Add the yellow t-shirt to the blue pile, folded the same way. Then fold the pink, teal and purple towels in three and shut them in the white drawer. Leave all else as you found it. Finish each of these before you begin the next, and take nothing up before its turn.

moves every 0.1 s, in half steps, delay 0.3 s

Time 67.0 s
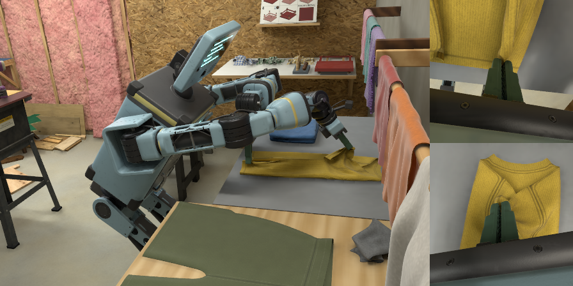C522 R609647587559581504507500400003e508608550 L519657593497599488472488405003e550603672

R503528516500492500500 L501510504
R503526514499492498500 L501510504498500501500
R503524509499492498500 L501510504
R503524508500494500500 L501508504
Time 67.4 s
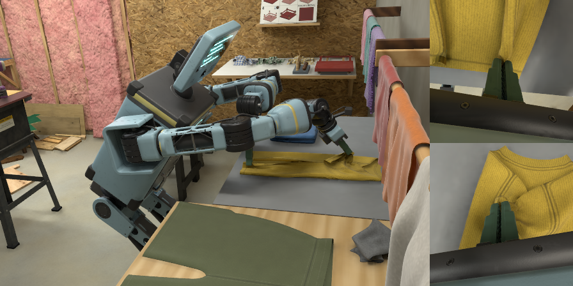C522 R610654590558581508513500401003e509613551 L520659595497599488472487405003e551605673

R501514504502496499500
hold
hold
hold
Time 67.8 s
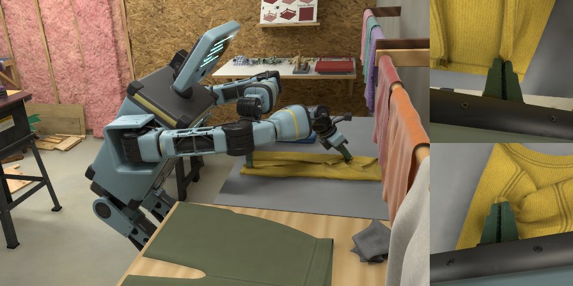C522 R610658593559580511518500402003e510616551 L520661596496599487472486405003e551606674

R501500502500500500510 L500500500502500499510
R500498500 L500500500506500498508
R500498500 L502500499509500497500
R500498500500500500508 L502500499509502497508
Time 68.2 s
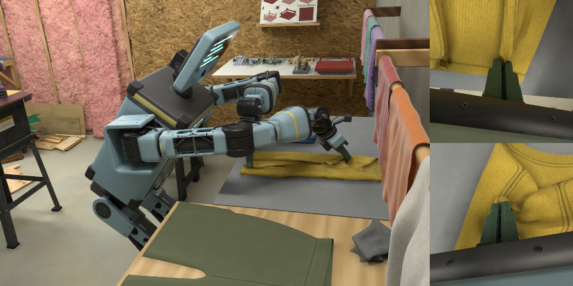C522 R610659592559580512518501402005e510616551 L520661596496599487472487405005e551606674

R501498502 L503500501510502499500
R501498504500500500503 L503500503512500498510
R499500504 L504502505509500497500
R498500507 L505502507506500498500
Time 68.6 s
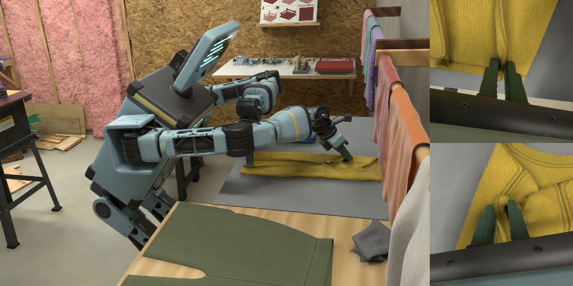C522 R610658593559580512518501402021e510616551 L520661596498600495471494404019e550604671

R499502515 L508502516
R499502522 L511504526
R499502526 L514504533
R499500526 L515502535e504494537
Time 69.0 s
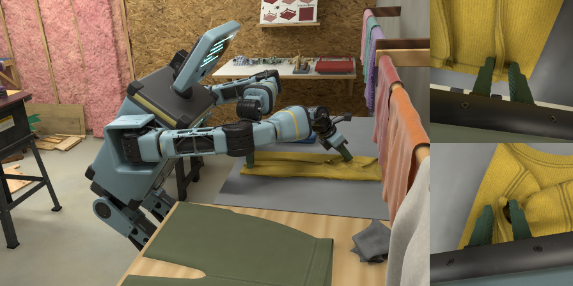C522 R610658595559580512519501402024e510616552 L522662598500600500471500404022e550604670

R500498523 L516500539
R498492520500500500497 L517496543
R491480512 L521486541
R484464497500500500495e496472482 L528474537
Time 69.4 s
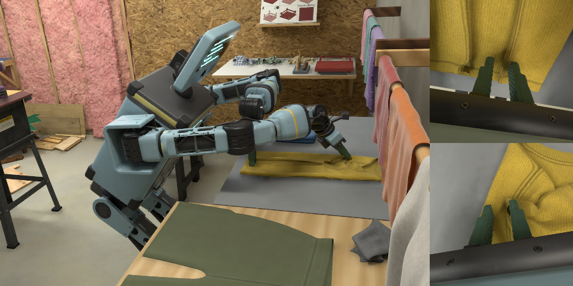C522 R610658599559580512518501402024e510616556 L524662604500600499471499404022e551603678

R477450483e491460467 L539460533
R471448476500500500497 L549450530499500498504
R471466472499506503500 L558454533498502494500
R475486471499510504497 L563466535498504488500
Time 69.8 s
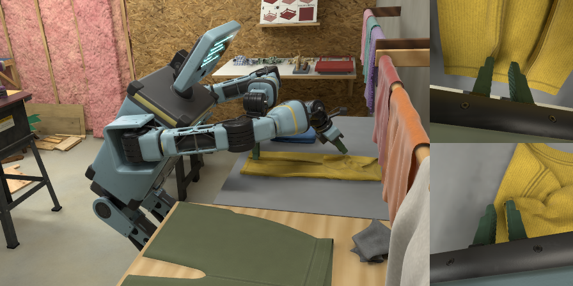C522 R608653601559580512518501402016e509610553 L530658613499600499471499404022e551602689

R477498470499512504500 L571474539497506484500
R475498466499514503500 L576476541493508481505
R475500466499514504500 L579478542493508481500e487496560
R476502468499514504497 L579480544494506483500
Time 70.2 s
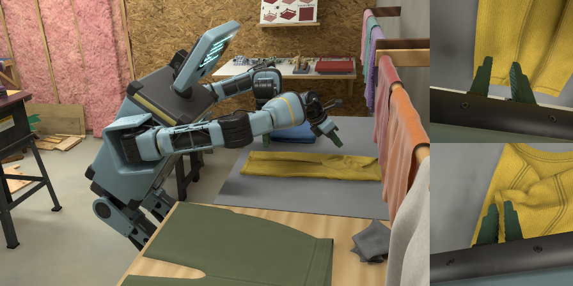C522 R602646595558581508514501401010e507606545 L543649620505600497469499405026e550600699

R478502467499514504500 L581484544494506483500
R480500467499512504495 L581488544494506483503
R480500467499510503500e487490475 L579490542495506485500
R480500469499510503500e488488479 L573492540495504487500
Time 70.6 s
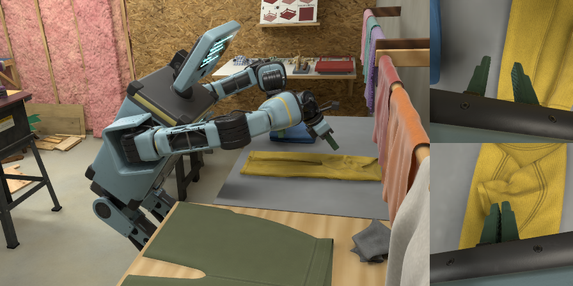C522 R596646588557582502503500400004e504605539 L560645629518598492464499407031e547601712

R484500472499510503500e490488484 L568496537498504488500
R488500477501508502500 L560498532499504490500
R493500486501504502500 L536500519498502494500
hold
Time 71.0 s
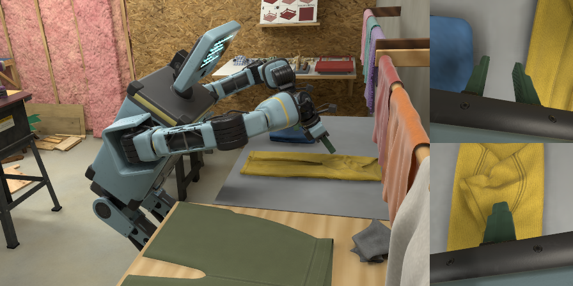C522 R592646581555583497495500400000e502602534 L576643638527595487460499409034e545603720

L500498500499500498500
hold
B500501500
B500506500
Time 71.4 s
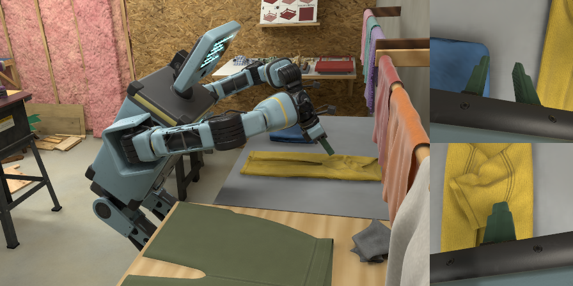C522 R591646578554584495492500400000e501602533 L583642641531594485458500409034e544605722

B500514500
B500521500
L501502504 B500524500
B500522500
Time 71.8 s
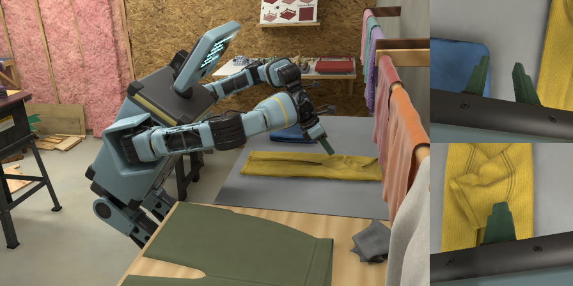C522 R591646579554584496492500400000e502602535 L583642642531594485458500409034e545604725

B500515500
hold
hold
R500500494500500500510 L500500494 B500500500
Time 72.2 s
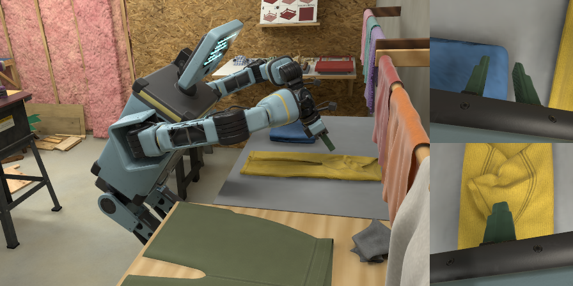C522 R594646589554584495492499400000e505602544 L586642652531594485458499409034e548605733

R505500490499496498507 L514500485499504496500
R509500484501492496505 L529500473495510493503
R512500474502488493500 L537502460492512490500
R516500467502488493510 L540502450492514488500
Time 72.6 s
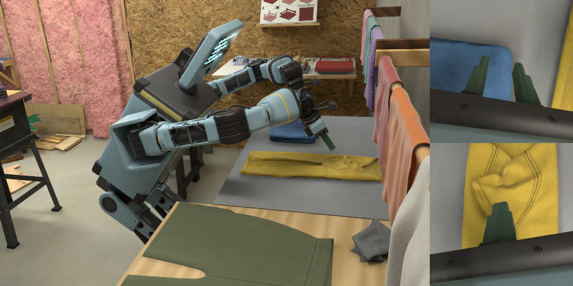C522 R595646589554584495492500400010e505602544 L587642651531594485458500409034e548605732

R520498467502486493500 L545504446493516487500
R522498467501484491506 L551504442491518486500
R523498464501484491500 L554508436490520484500e514508461
R525500464501484491507 L553508435490520482500
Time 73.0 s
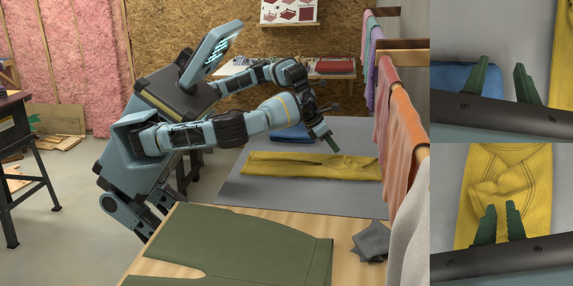C522 R598646582559581502502501400015e503605538 L596643641537590476448499415037e551607726

R528500465500482489500 L555508434490520482500
R530498466500482489504 L556512431488520483500
R533500467501482491500 L556512429488522485500
R534504471502482493500e506518504 L555514432490522489500
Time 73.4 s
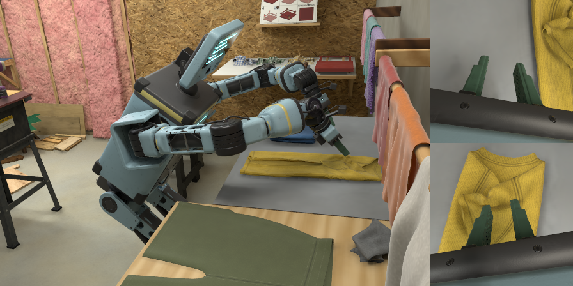C522 R603646576563577509513501401028e501609534 L606644629541584465437499423037e555610717

R535512473502482493500e510524509 L553516433490520491500
R536516475504482492505e511528513 L550520436488520491500
R536522475504482492500 L546524437489520493500
R534522477502484493500 L545522442491520493503
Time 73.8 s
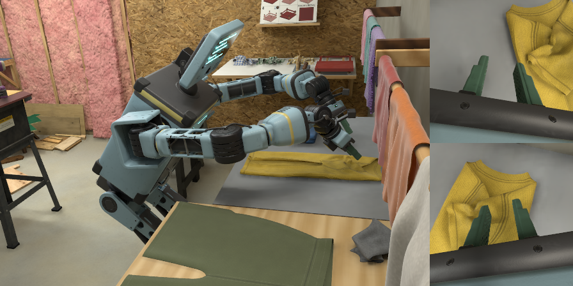C522 R611647568566573520529500404032e502614535 L620648612542576451424500435037e557615704

R533526478500486494500 L540522446493518492500
R531524480500488494503 L536522451494514494500
R527522486501490496500 L530518458492512494500
R522518490501490496500 L524516466494510496500
